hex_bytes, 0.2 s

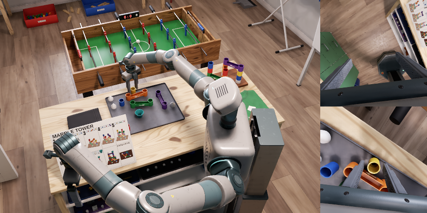R -219 1563 1689, 0 100 -1, 72 1 70, 54. L -317 1110 653, 0 100 0, 3 0 100, 128. Base. Camera 1610, -1 72 70, 100 2 0

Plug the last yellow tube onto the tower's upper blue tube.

8057FE85C800800800931800800800800800800000800800800
